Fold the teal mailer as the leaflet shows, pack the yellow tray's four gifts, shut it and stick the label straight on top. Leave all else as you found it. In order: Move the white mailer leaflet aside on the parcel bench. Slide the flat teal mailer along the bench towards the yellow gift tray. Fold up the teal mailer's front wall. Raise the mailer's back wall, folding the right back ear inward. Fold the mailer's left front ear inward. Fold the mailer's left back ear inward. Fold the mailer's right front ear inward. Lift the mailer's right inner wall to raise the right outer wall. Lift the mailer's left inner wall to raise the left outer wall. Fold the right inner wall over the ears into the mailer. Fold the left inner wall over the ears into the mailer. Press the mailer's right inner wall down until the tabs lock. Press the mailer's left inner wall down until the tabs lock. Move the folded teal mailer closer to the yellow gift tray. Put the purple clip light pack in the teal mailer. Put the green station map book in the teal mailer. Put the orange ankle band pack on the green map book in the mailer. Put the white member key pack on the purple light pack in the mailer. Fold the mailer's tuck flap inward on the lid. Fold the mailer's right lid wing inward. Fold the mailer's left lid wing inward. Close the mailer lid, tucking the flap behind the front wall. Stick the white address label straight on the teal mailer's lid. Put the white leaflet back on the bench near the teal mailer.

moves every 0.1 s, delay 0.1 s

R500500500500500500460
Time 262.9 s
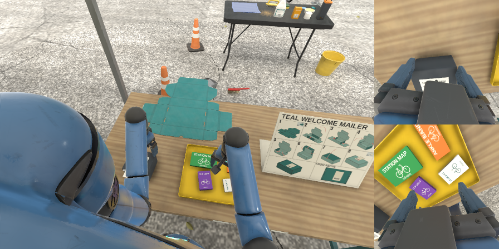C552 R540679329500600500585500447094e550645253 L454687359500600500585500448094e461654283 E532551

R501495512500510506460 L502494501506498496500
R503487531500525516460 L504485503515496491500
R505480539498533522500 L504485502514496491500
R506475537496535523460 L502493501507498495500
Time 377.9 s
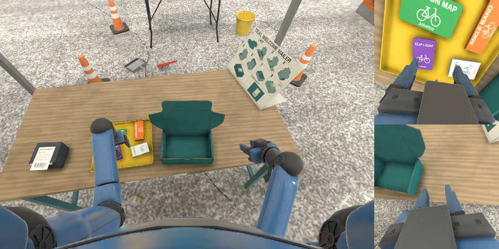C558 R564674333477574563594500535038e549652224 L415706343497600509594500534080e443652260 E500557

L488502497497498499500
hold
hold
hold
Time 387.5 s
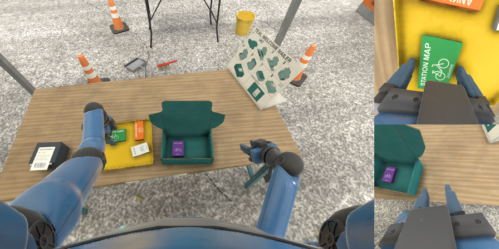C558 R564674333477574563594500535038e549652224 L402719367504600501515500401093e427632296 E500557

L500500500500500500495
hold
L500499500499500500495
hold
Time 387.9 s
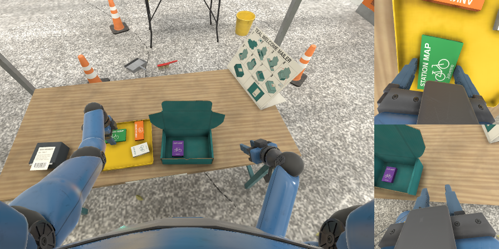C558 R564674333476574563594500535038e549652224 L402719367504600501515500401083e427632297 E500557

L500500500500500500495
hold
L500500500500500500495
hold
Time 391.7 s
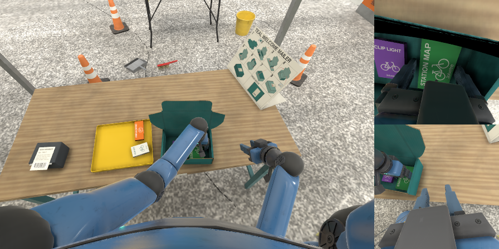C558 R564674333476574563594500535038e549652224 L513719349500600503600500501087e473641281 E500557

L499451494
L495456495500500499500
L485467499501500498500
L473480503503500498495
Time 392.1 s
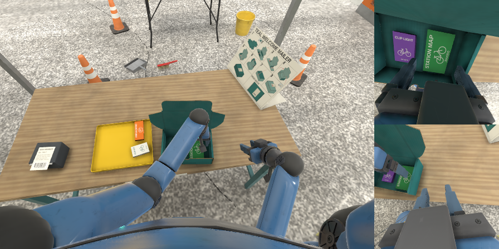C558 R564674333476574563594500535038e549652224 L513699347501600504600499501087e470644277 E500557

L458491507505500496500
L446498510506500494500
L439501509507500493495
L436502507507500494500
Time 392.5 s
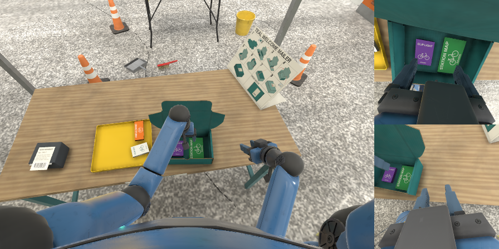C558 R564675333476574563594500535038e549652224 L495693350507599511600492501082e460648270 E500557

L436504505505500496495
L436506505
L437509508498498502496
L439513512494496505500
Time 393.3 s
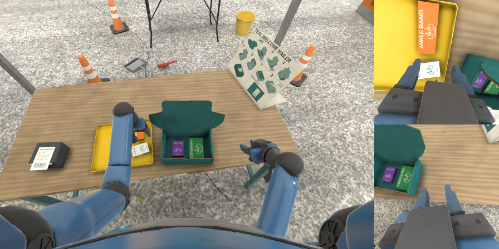C558 R564674333476574563594500535038e549652224 L442702361506599509599493509070e445647276 E500557

L489510536497495505500
L496504519
hold
L501499500500500500500
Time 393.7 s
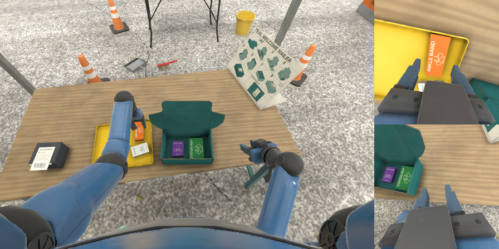C558 R564675333477574563594500535038e549651224 L435707374500600504599500516070e443637293 E500557

hold
hold
L500514501
L500528501500499500500
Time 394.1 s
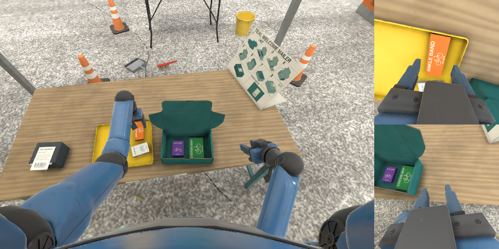C558 R564674333477574563594500535038e549652224 L436707375500600503599500516070e443637294 E500557

L500527501
L500518500500500500495
L500509500
L500504500
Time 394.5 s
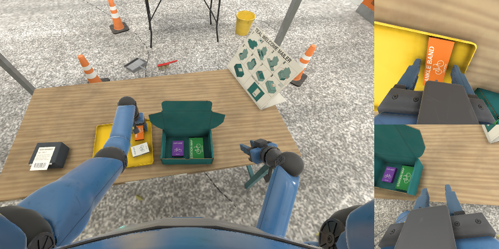C558 R564674333477574563594500535038e549652224 L435718375500600503599500517070e443634298 E500557

L500501500
hold
L500500500500500500495
hold
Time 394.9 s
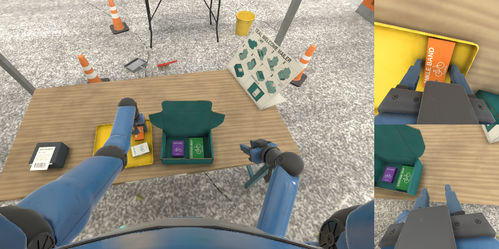C558 R564674333476574563594500535038e549652224 L435719375500600503599500517065e443633298 E500557

L500499500500500500495
hold
L500500499500500500495
hold
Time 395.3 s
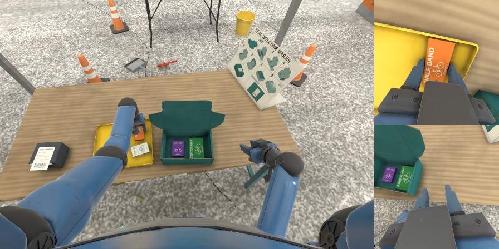C558 R564674333477574563594500535038e549652224 L435719375500600503599500517055e443633298 E500557

L500500500500500500495
hold
L500497499500500500495
L500487492501502500500
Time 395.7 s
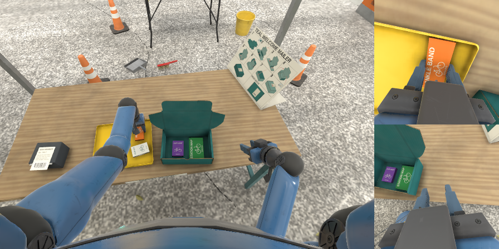C558 R564674333476574563594500535038e549652224 L435719375500600503599500517047e443633298 E500557

L501477484502503499500
L502473479503504499500
L508476471505507499500
L515480462507508498500
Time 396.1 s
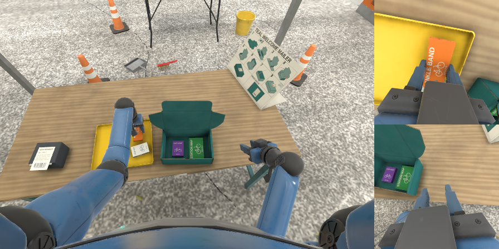C558 R564674333476574563594500535038e549652224 L436710369501600506599498513047e444641287 E500557

L525481459509508498500
L537478461510509499500
L548476467510507500500
L557476477507503501500
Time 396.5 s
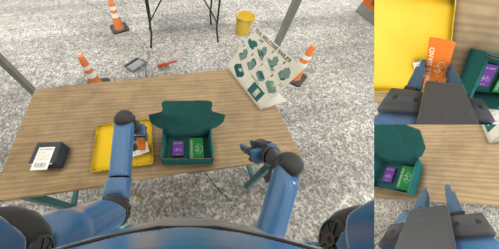C558 R564674333477574563594500535038e549652224 L447701353504598520600496499047e448651262 E500557

L562482488502501502500
L567490496497499502500
L569496502493498501500
L569501505490498500500
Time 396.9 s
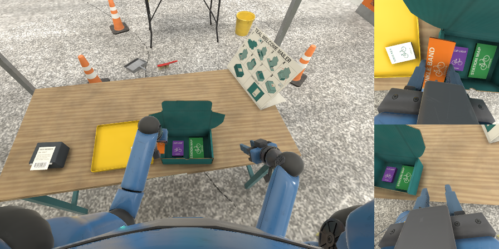C558 R564674333477574563594500535038e549652225 L474693347502597524600499497047e453652257 E500557

L568505505489498500500
L564507504490498500500
L552512503492499500500
L535521502495499500500
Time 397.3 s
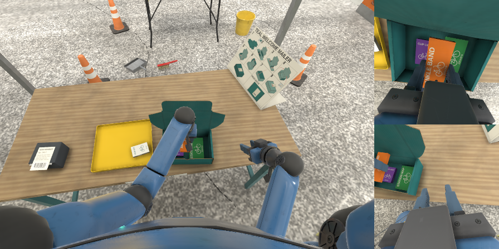C558 R564674333477574563594500535038e549652224 L503695348500600509600500501047e465646273 E500557

L520529501497499499500
L508534500499500499500
L502533500
L500527499
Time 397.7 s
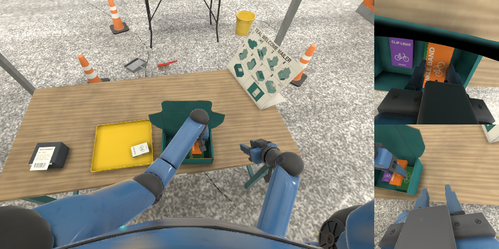C558 R564674333477574563594500535038e549652224 L513707349500600503600500501047e472642279 E500557

L500518500500500500513
L500509500
hold
hold
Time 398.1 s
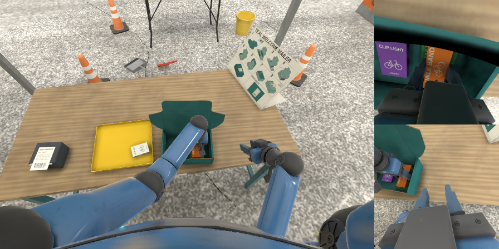C558 R564674333477574563594500535038e549652224 L513716349500600503600500501047e472641281 E500557

hold
L500500500
hold
hold
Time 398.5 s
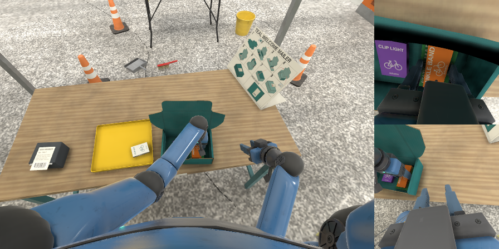C558 R564674333477574563594500535038e549652224 L513716349500600503600500501060e472641281 E500557

hold
hold
hold
L500499499
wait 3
L500478497
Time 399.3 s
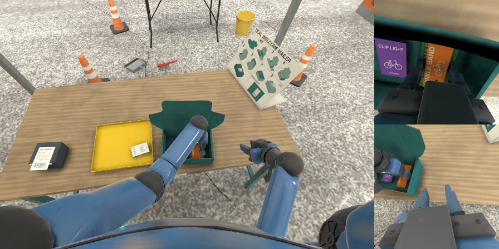C558 R564674333476574563594500535038e549652224 L513716349500600503600500501060e472641280 E500557

L499457495
L498454494500501500500
L496460495501502500500
L488472499502507500500
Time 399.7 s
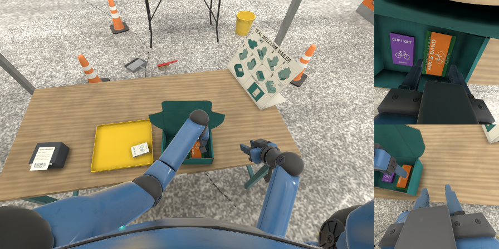C558 R564674333476574563594500535038e549652224 L513702347500600504600500501060e471643277 E500557

L476484502503513499520
L461492504505521499500
L449498504506529499500
L442500500505532501500
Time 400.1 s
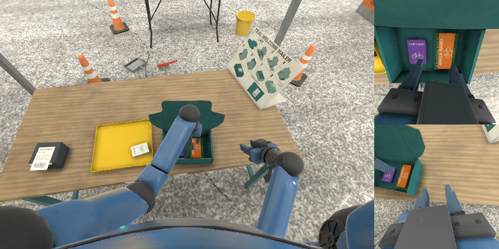C558 R564675333476574563594500535038e548652224 L502693348503600509598499480060e464647272 E500557

L438501496504532503500
L438504493501531504500
L439507492498530505500
L440513494496529505500
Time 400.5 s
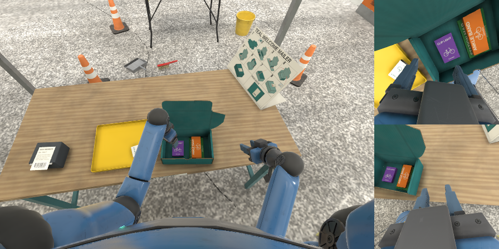C558 R564674333476574563594500535038e549652224 L476694347506599512577503437080e454651263 E500557

L442519498495527505500
L444526502495524503500
L450528505496521501500
L469518504498512501500
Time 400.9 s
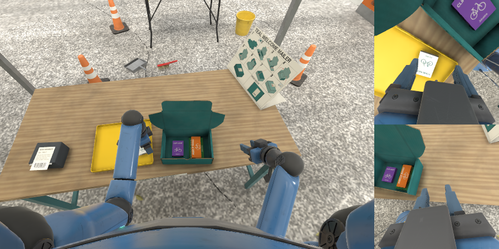C558 R564674333476574563594500535038e549652224 L450702345504600503545501411080e448651263 E500557

hold
hold
hold
L501499500500500500500
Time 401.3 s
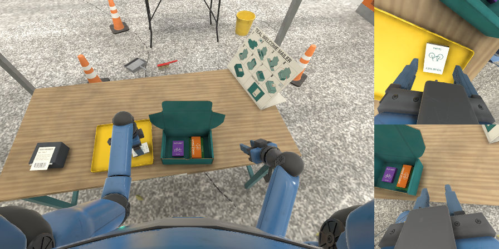C558 R564674333477574563594500535038e549652224 L442707346503600501535500406080e447650265 E500557

L500500500
L498508501
L497522501
L498528501
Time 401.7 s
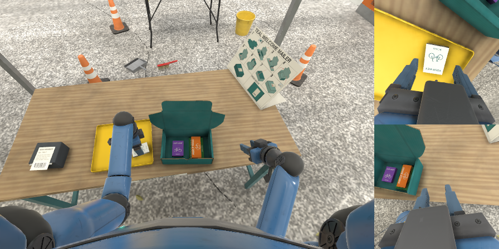C558 R564674333477574563594500535038e549652224 L442708346503600501535500406080e446650266 E500557

L499523501
L499514501500500500495
L500507500
hold
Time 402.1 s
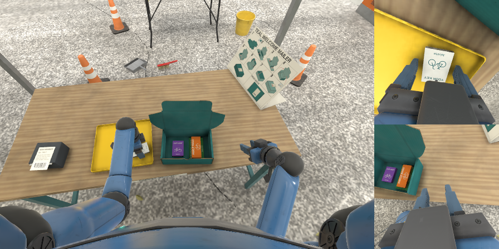C558 R564674333477574563594500535038e549652224 L441718347504600501535499406080e446650267 E500557

hold
L500500499500500500495
hold
L500500500500500500495
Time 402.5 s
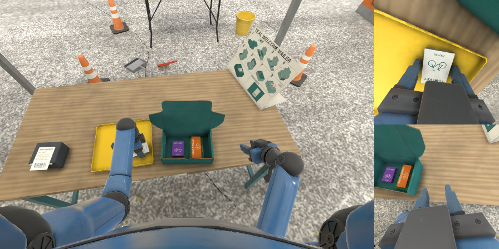C558 R564674333477574563594500535038e549652224 L441719347504600501535500406070e446650267 E500557

hold
L500499500500500500495
hold
L500500500500500500495
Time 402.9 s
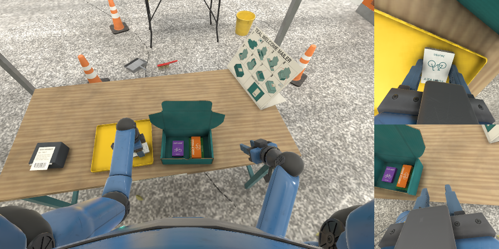C558 R564674333476574563594500535038e549652224 L441719347504600501535500406060e446650267 E500557

hold
L500500500500500500495
L504487500501495500500
L512463500502486498500
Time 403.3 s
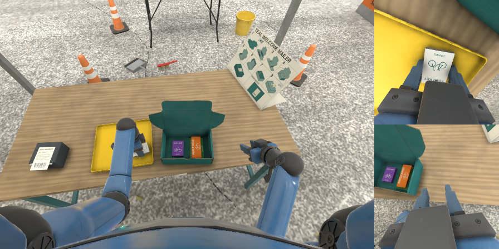C558 R564674333476574563594500535038e549652224 L441719347504600501535500406057e446650267 E500557

L524452500504476497500
L537456500504467496505
L549466500503461496500
L557477501501459497500
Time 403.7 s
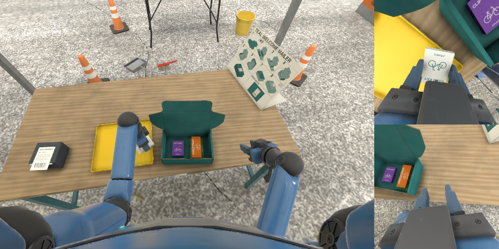C558 R564674333477574563594500535038e549652224 L451701347506600508565502424056e448651263 E500557

L560487502498460499500
L561496503495461499500
L554506504494467500500
L539518503495477500500
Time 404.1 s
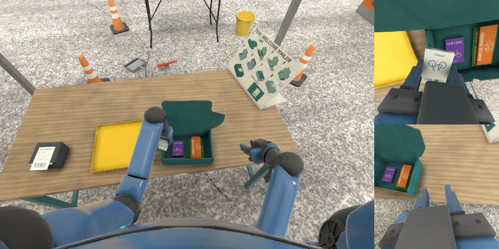C558 R564674333477574563594500535038e549652224 L477695348502600508597500477056e455650267 E500557

L524527502497486500500
L510533501499493499500
L503533500
L500528500
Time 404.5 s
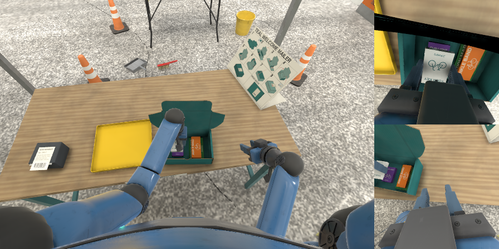C558 R564675333476574563594500535038e549652224 L489706349500600503600500501056e460647272 E500557

L499519500501500500514
L500509500
L500503500
hold
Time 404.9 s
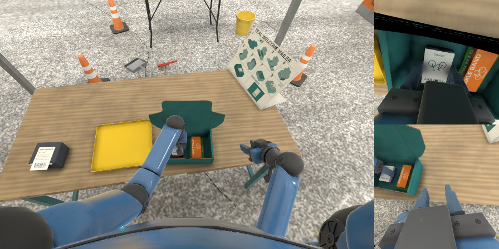C558 R564674333477574563594500535038e549652224 L490715349500600504600500502056e461647272 E500557

hold
hold
hold
R492495509493508515500 L500477497
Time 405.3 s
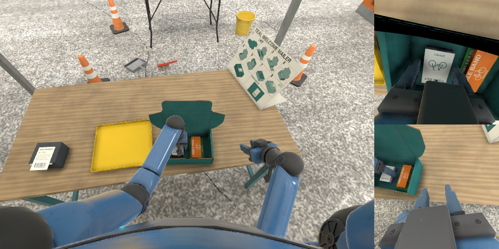C558 R564674333477574563594500535038e549652224 L490715349500600504600500501070e461647272 E500557

R485489518485515530500 L499455495500501500500
R483487521482517533500 L495452498501505498500
R483487520480517532500 L489459502502510495495
R482486520478516532500 L478467506506518491500
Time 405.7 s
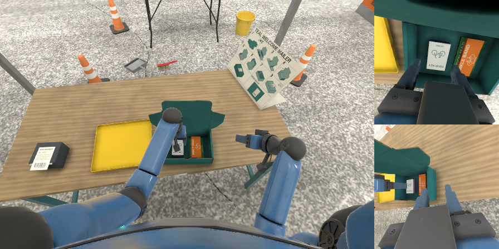C558 R558670340459574554590543510038e554653236 L488698348503600506600497496070e459648270 E500557

R482485520477516531500 L467474509510526487500
R482485520474516529500 L459477510513532484500
R483485520472515527500 L454476510515535483495
R483485520471513525500 L455475513517536484500
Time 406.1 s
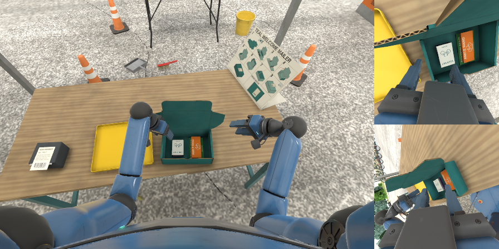C558 R550664349437567539558574467038e560653254 L473686352529595515587481454060e451650266 E500557

R483485520469512524500 L460475517518536484495
R484485521467512523500 L470478522518537485500
R485485521465511521500 L481482526517537485495
R484485520464509519500 L490483526517538484500
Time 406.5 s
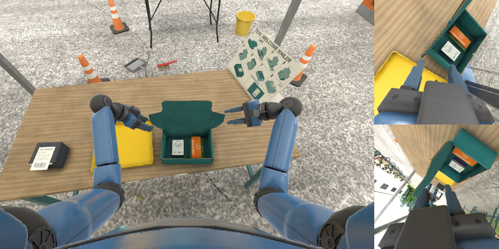C558 R542657358420556521523561424038e566649271 L457675360559579514542484411050e441648274 E500557

R484484520463508517500 L494484523517535485495
R484484520462507515500 L497490513511520491500
R485484518464505513500 L499496503504507497495
R492490511478503508500
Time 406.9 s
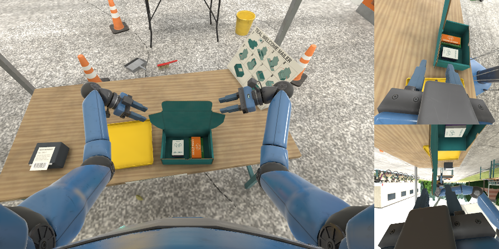C558 R535650367409541502503511401038e569640287 L454670368576565500501499400040e433637290 E500557

R498496502 L501500499500499500496
L501500499
hold
hold
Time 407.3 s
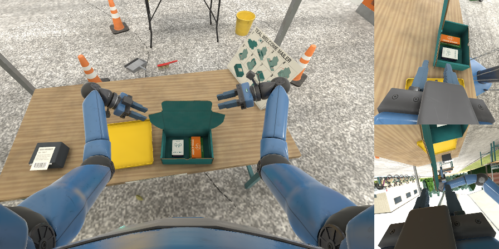C558 R534648369407537498501499400038e569637293 L454670368576565501502499400036e433637291 E500557

hold
L500501501
hold
hold
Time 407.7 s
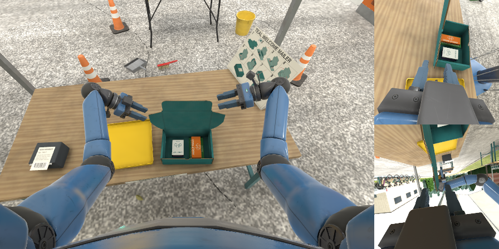C558 R534649369407537499501499400038e569637293 L454670368576565500502499400036e433637291 E500557

hold
R491504500499500500500 L509507499499500501500
R482508501 L518515499
R479509501499500500500 L520518499499500500500
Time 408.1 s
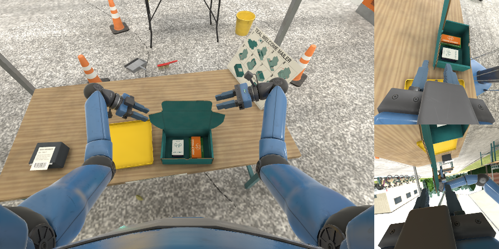C558 R531650369407537498501498400038e568637293 L457673368575566500502498400036e434637291 E500557

R482507500499499500462 L518515500499500500464
R489504500 L511509500
R495501500 L504503500
hold
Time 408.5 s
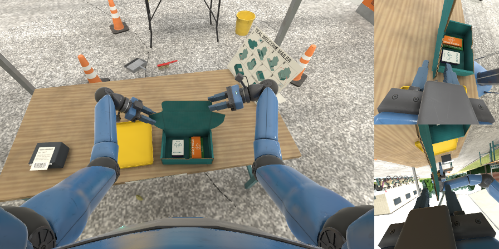C558 R524652369407537497502497400030e565638293 L464678368575566499502497400036e437638290 E500557

hold
R500500500
hold
hold
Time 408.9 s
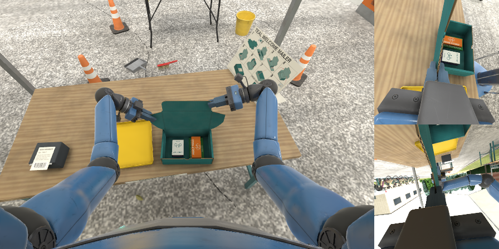C558 R524653370407537497502497400002e565638293 L464678368575566499502497400006e437638290 E500557

hold
hold
hold
L500498499
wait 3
R500501494515500500500
R500502488531501500500
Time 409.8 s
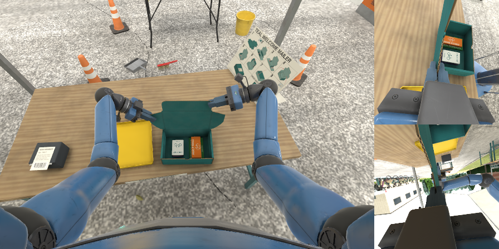C558 R524653370407537497502497400002e565638293 L464678368575566499502497400006e437639290 E500557

R500505484542500500500
R500508484548500500500 L500499499
R500509487543500500500
R500510492535500500500
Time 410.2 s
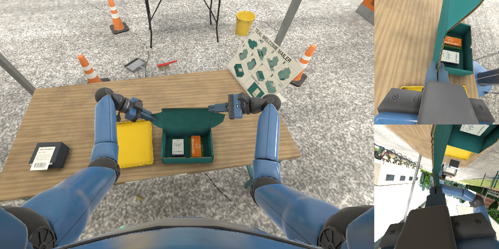C558 R524654364407531519501553415002e563647276 L464678368575566500502497400006e437639290 E500557

R500510495532500500500
R500510495531500499500
R500510496530500499500
R500511497530501500500
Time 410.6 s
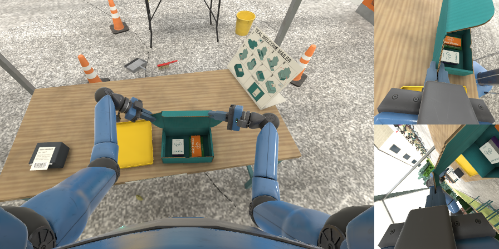C558 R524658360407517531500588452002e561651264 L464678368575566500502497400006e437639290 E500557

R500511497530501500500
R500511498529501499500
R500510500528501499500
R500509502527501499500
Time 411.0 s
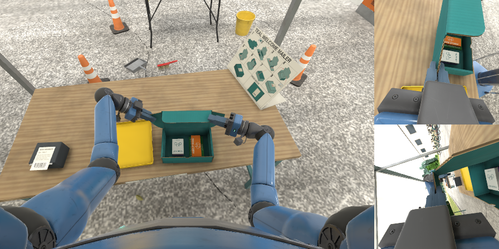C558 R524663359407501536499600495002e561652261 L463678368575566500502498400006e437639290 E500557

R500509503526501500500
R500509503527501500500
R499509504530501499500
R499508504528501499500
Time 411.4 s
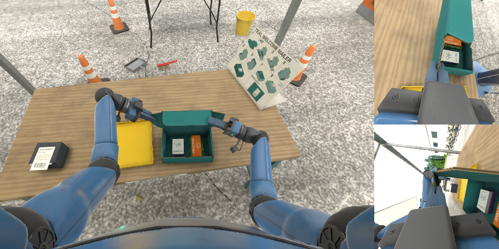C558 R524667359407486533498593536002e562650266 L464678368575566500502497400006e437639290 E500557

R499501501504501499500
R500492496477500499500
R500488494469501500500
R499489495472501500500
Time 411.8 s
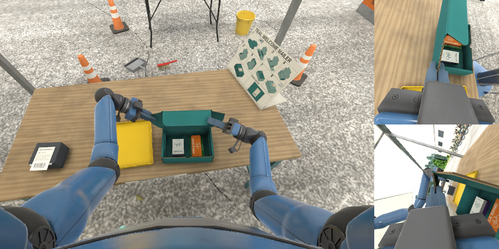C558 R524668359407485532499592540002e562650266 L463678367575566499502497400006e437639289 E500557

R500490498474500500500
R500490500473500500528
R500489502469500500500
R500488502467500500500
